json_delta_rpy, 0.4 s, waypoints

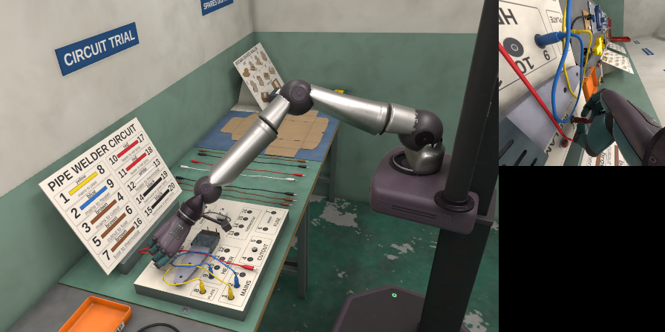R 609 522 838, 62 16 -77, -25 97 0, 3, tips 17 34 107, 18 59 107, 7 43 69, -10 40 60, -21 41 54. Base. Camera -59 1083 1591, 46 -73 -50, -86 -50 -7

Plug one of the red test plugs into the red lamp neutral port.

{"arm": {"position": {"x": 1.2, "y": 0.5, "z": 6.3}, "rotation": {"roll": -2.3, "pitch": 12.4, "yaw": -4.9}, "grip": 0.12, "thumb": {"thumb_x": -0.1, "thumb_y": -5.7, "thumb_z": -0.2}, "index": {"index_x": -0.8, "index_y": 7.3, "index_z": 0.7}, "middle": {"middle_x": -0.5, "middle_y": 0.0, "middle_z": 5.6}, "ring": {"ring_x": -1.0, "ring_y": 0.1, "ring_z": 7.8}, "little": {"little_x": 0.0, "little_y": -2.0, "little_z": 6.0}}, "base": {"forward": 0.0, "left": -0.1, "turn_left": 0.0}}
